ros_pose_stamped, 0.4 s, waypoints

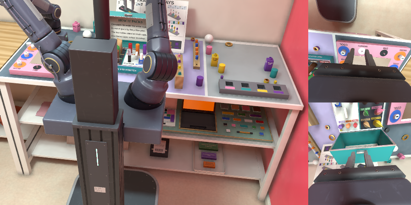R 630 7 1069, 15 0 -99, 1 100 0, 27. L 311 309 926, 0 0 -100, -1 100 0, 32. Base. Camera -1074 -245 1749, 79 4 -61, 9 -100 5
right_pose: {position: {x: 0.6297, y: 0.0070, z: 1.0692}, orientation: {x: 0.006, y: 0.997, z: -0.001, w: 0.073}}
right_gripper: {position: 0.0266}
left_pose: {position: {x: 0.3114, y: 0.3094, z: 0.9264}, orientation: {x: -0.003, y: 1.000, z: -0.001, w: 0.000}}
left_gripper: {position: 0.0322}
base: {forward: 0.0000, left: 0.0000, turn_left: 0.000}

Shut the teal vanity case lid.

right_pose: {position: {x: 0.6404, y: 0.0141, z: 1.0597}, orientation: {x: 0.008, y: 0.997, z: -0.002, w: 0.079}}
left_pose: {position: {x: 0.3113, y: 0.3093, z: 0.9264}, orientation: {x: -0.003, y: 1.000, z: -0.001, w: 0.005}}
base: {forward: -0.0001, left: 0.0002, turn_left: 0.000}
